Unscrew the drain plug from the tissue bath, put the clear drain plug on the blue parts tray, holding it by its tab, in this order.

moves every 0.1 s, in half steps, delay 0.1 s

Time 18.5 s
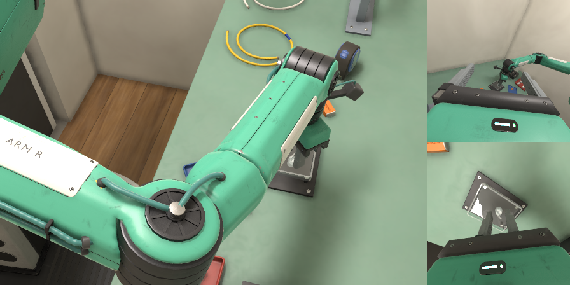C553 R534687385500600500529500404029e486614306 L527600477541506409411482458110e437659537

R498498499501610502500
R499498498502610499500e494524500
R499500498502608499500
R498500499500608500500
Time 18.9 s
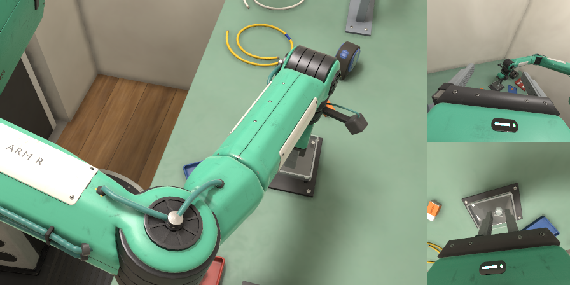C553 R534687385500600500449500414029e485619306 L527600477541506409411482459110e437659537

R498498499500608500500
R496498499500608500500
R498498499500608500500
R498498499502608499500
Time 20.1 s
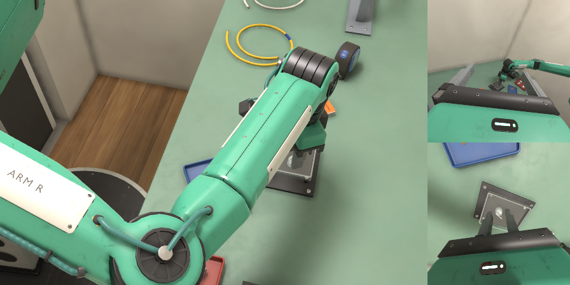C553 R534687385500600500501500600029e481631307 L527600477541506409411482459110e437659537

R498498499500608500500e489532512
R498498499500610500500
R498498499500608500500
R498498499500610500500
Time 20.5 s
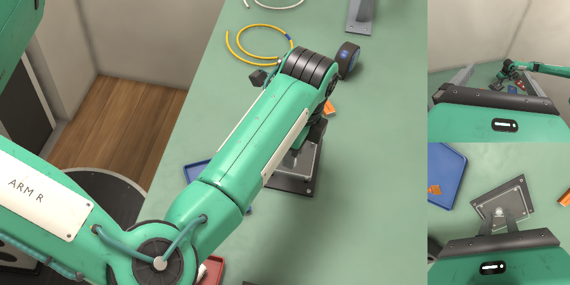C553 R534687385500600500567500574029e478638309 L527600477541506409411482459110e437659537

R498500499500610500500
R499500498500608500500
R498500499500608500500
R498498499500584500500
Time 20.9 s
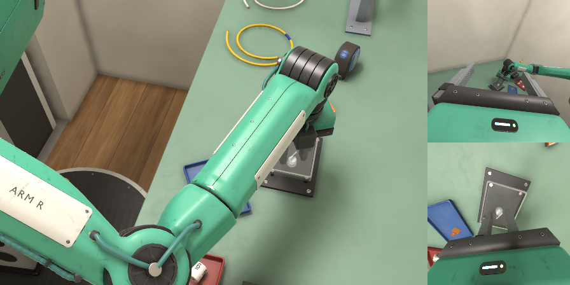C553 R534687384500600500599500489029e475644313 L527600477541506409411482459110e437659537

R498498499500538500500
R498498499500510500500
hold
hold
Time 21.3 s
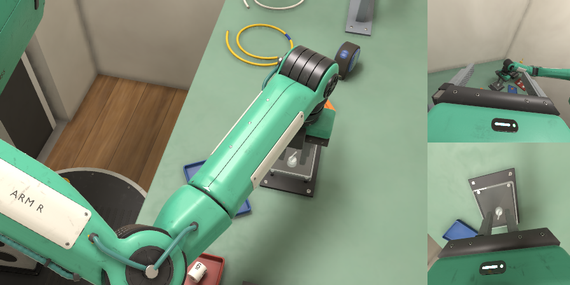C553 R534687385500600499596500471029e475646314 L527600477541506409411482459110e437659537

R498498499500498500471
hold
hold
hold
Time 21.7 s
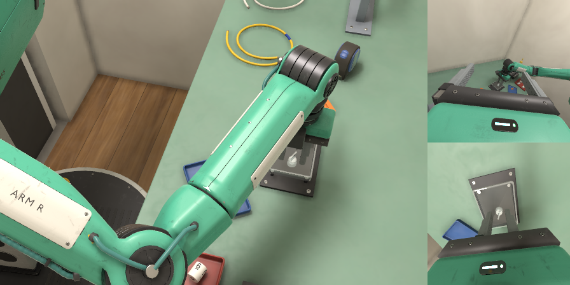C553 R534687385500600499596500472029e475646314 L527600477541506409411482459110e437659537

hold
hold
hold
hold
R497498497500476500500
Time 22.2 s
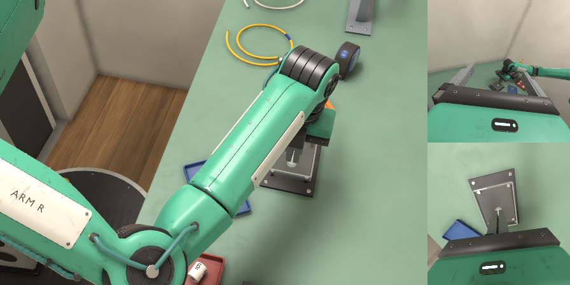C553 R534687385500600500596500472002e475646313 L527600477541506409411482458110e437659537

R497498497500434500500
R497498497498404501500
R497498497498392501500
R498498499499392498500
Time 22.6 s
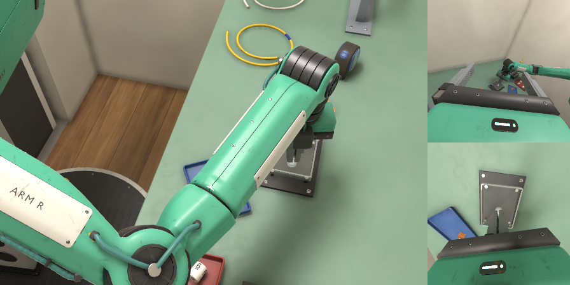C553 R534687385500600500597500525002e477640311 L527600477541506409411482458110e437659537

R497498497499392498500
R497498497499392498500
R497498497499392498500
R495498497499394498500
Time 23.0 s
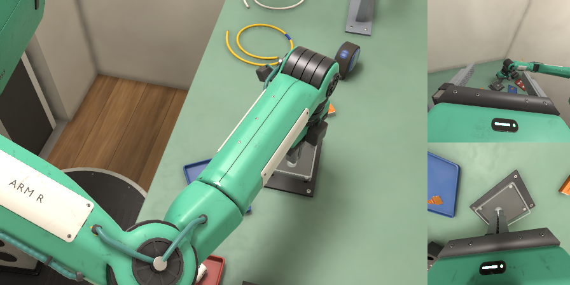C553 R534687385500600500548500588002e480634308 L527600477541506409411482458110e437659537

R495498497499392498500
R497498497499390498500
R497498497499392498500
R497498497499392498500
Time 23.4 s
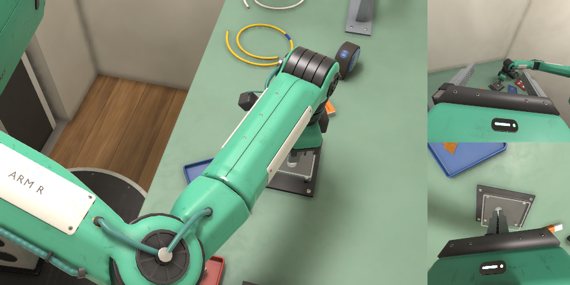C553 R534687385500600500468500595002e482628307 L527600477541506409411482459110e437659537

R497498497499392498500
R497498497499394498500
R497498497500392500500
R497498497500392500500
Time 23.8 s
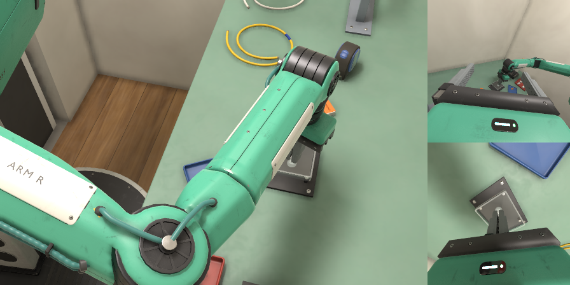C553 R534687385500600500409500542002e483623306 L527600477541506409411482459110e437659537

R497498497500394500500
R497498497500394500500
R497498497500394500500
R497496497499392498500
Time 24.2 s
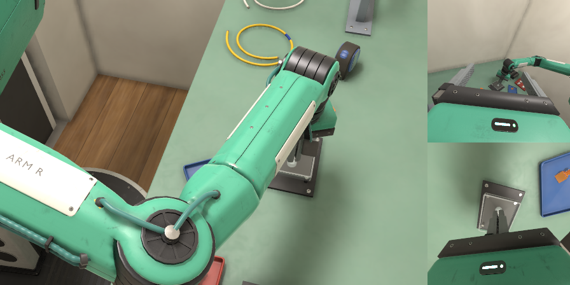C553 R534687385499600500408500462002e485619306 L527600477541506409411482459110e437659537

R497496497499394498500
R497496497499392498500
R497496497498394499500
R497496497498394499500
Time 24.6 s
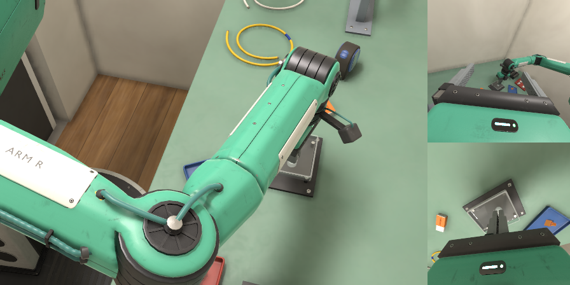C553 R534687385499600501465500406002e486616306 L527600477541506409411482458110e437659537

R498496499499392498500
R498496499499392498500
R498496499499394498500
R498496499499418498500
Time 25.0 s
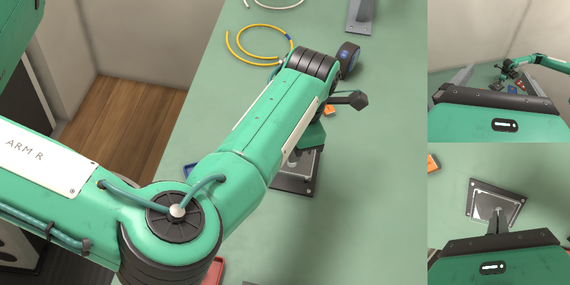C553 R534687385499600500544500410002e487613307 L527600477541506409411482459110e437659537

R498496499501460498500
hold
hold
R498496499500502500527
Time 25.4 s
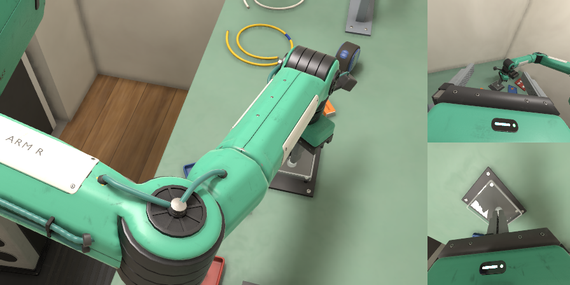C553 R534687385499600499567500426002e487612306 L527600477541506409411482458110e437659537

hold
hold
hold
R499500498502508499500
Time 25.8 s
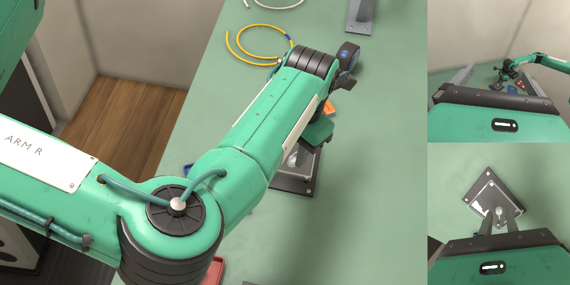C553 R534687385499600499567500426029e487612307 L527600477541506409411482458110e437659537

R499500498502544499500
R497498497500586500500
R498498499500604500500
R498498499500606500500
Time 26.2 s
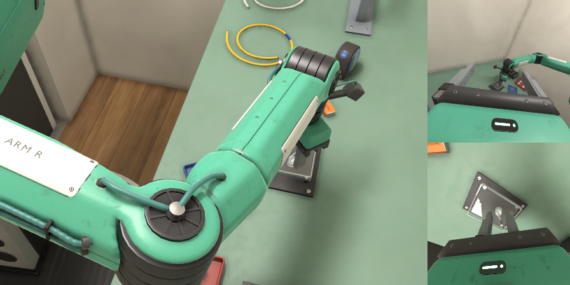C553 R534687384500600500528500404029e486614306 L527600477541506409411482459110e437659537

R498498499500606500500
R498498499500606500500
R498498499502608501500e494524502
R498500499502608501500
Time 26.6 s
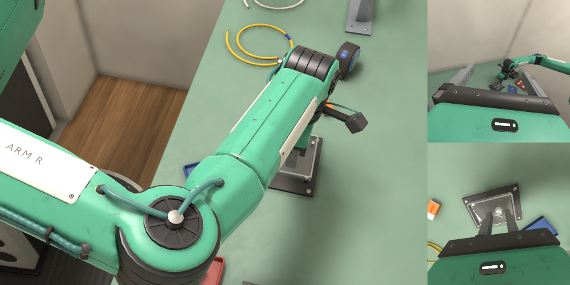C553 R534687385500600500450499413029e485617306 L527600477541506409411482459110e437659537

R498500499500608500500
R498498499500608500500
R498498499500606500500
R498498499500606500500
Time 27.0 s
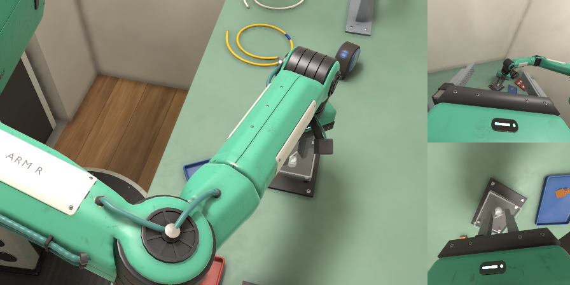C553 R534687384500600500402500478029e484621306 L527600477541506409411482459110e437659537

R498498499500608500500
R498498499500606500500
R498498499500606500500
R498500499500608500500
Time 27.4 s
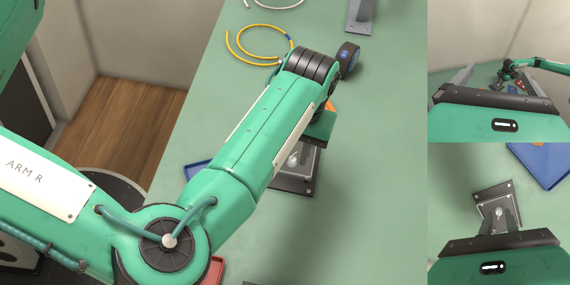C553 R534687384500600500424500564029e483625306 L527600477541506409411482459110e437659537

R498500499500608500500
R498498499500608500500
R498498499500606500500
R498498499500606500500e490530509
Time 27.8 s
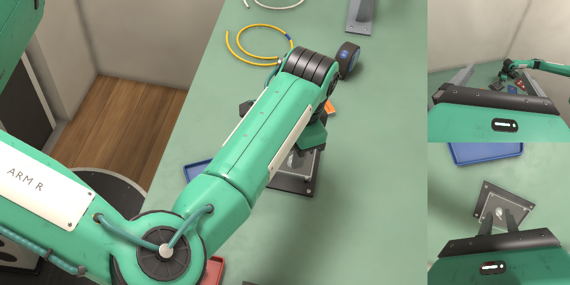C553 R534687385500600500495500600029e481630307 L527600477541506409411482459110e437659537

R498500499500608500500
R498498499500608500500
R498498499500606500500
R498500499500606500500
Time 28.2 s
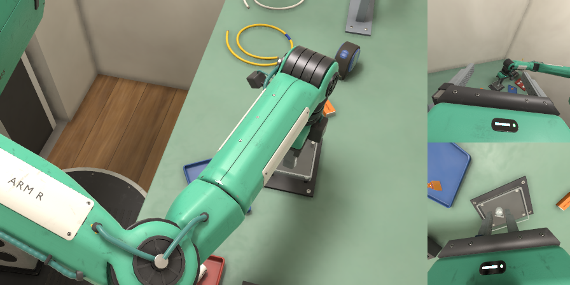C553 R534687384500600500562500579029e479636309 L527600477541506409411482459110e437659537

R498498499500608500500
R498498499500608500500
R499498498500606500500
R498500499500600500500
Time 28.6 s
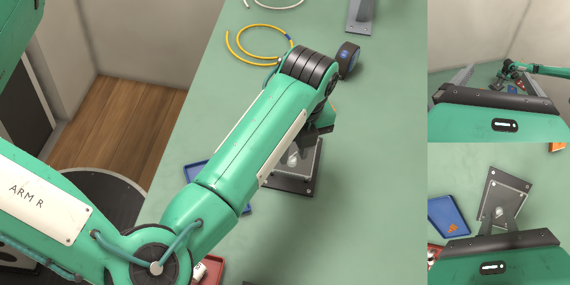C553 R534687385500600500600500508029e476643312 L527600477541506409411482459110e437659537

R498500499500562500500
hold
hold
hold
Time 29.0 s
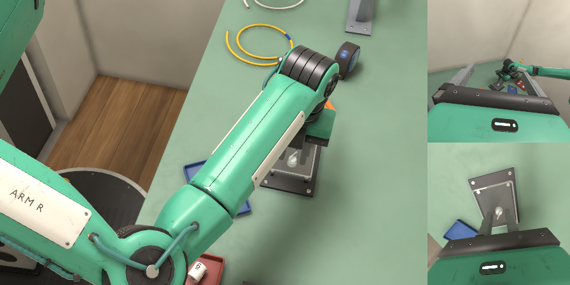C553 R534687384500600499596500471029e475645313 L527600477541506409411482459110e437659537

R498498499500500500471
hold
hold
hold
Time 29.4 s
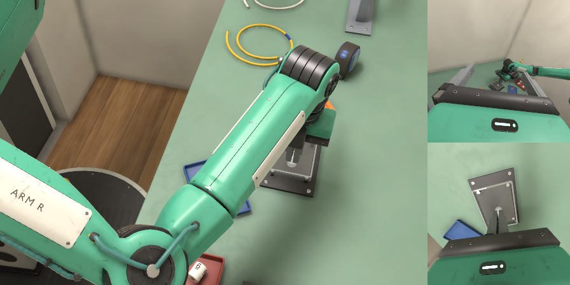C553 R534687384500600499596500471002e475645313 L527600477541506409411482458110e437659537

R498498499500474500500
R498498499500432500500
R498498499500404500500
R496498499499394498500
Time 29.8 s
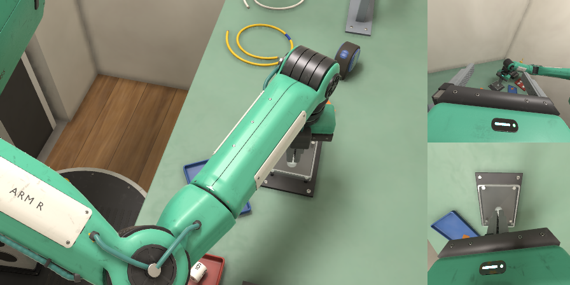C553 R534687384500600500599500514002e477641311 L527600477541506409411482459110e437659537

R496498499499392498500
R496498499499392498500
R496496499498392499500
R496496499498392499500
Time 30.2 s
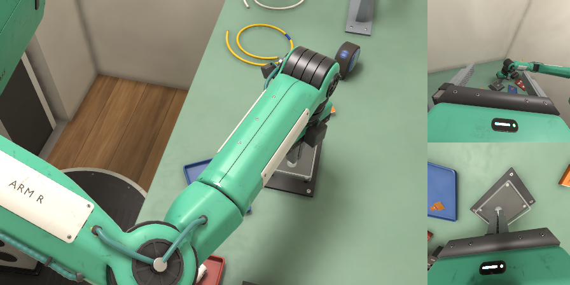C553 R534687385500600500557500582002e480635308 L527600477541506409411482458110e437659537

R496496499499392498500
R496496499499392498500
R495496497499394498500
R495496497499392498500
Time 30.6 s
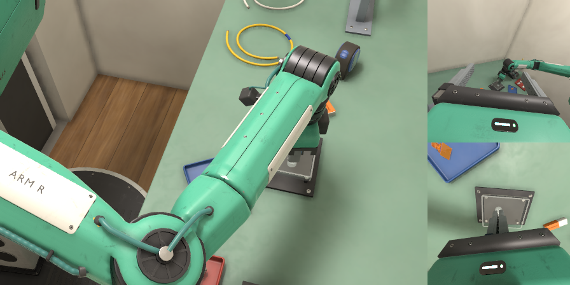C553 R534687385500600500478500598002e482629307 L527600477541506409411482458110e436659537

R495496497499394498500
R495496497500392500500
R495496497500392500500
R495496497500394500500
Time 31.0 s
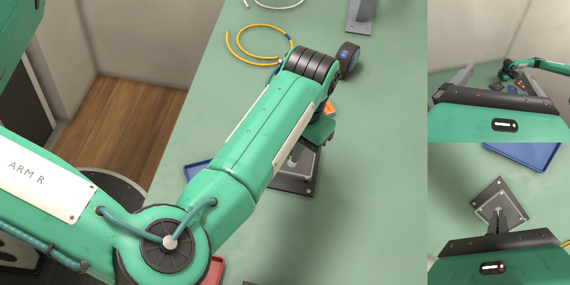C553 R534687385500600500414500550002e483624307 L527600477541506409411482459110e437659537

R497496497500394500500
R497496497500392500500
R497496497502392499500
R497496497500394500500
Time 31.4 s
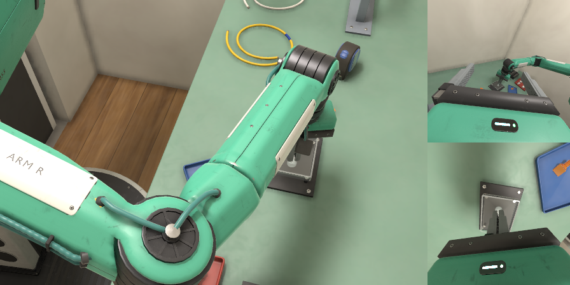C553 R534687385500600500404500471002e485620306 L527600477541506409411482459110e437659537

R497496497500394500500
R499496496499392498500
R499496496499394498500
R499496496499394498500
